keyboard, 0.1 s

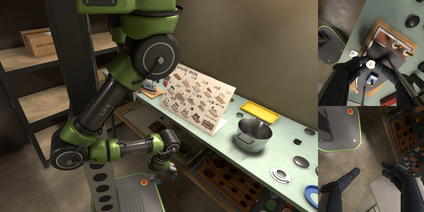R 63 773 514, 29 95 10, 89 -31 33, 49, tips 0 -34 146, 12 32 147, -12 32 147. L -91 720 1283, 0 100 0, 36 0 93, 12, tips 0 17 144, 12 -12 146, -12 -11 146. Base. Camera 775, 3 59 81, 100 -4 0

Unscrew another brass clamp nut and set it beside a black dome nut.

L> w1 x12 thumb 0 3 1 index 0 -2 1 middle 0 -2 0
